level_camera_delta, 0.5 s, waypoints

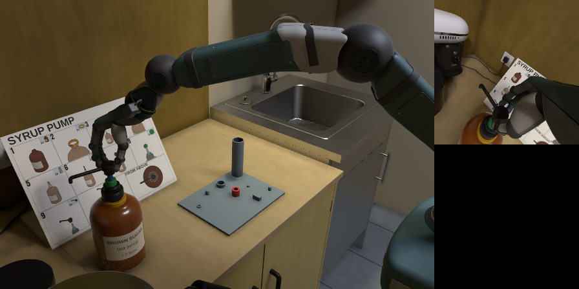R -232 435 718, -13 97 -21, -88 -1 48, 24, tips 18 24 124, 25 64 126, 5 63 125. Camera 1500, 0 48 88, 100 0 0

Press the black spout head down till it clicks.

R500500499499500500521t499489500i499513500m500515500
